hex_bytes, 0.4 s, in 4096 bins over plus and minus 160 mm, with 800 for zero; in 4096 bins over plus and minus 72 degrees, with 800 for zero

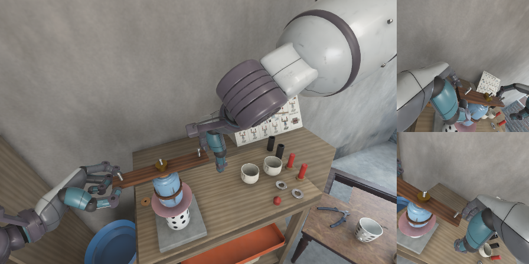R 10 350 359, -1 100 -1, -31 1 95, 66, tips 21 17 153, 34 102 155, 9 104 155. L -234 362 294, 88 37 31, 33 0 -94, 19, tips 24 -31 133, 25 -85 135, 9 -56 78. Camera 652, -6 59 80, 100 10 0

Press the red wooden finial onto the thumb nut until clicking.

3EE7919E57FC7F87609107FF7F98007FF7CE8018007D18018007FF801800800800F72800800800800800800800800800
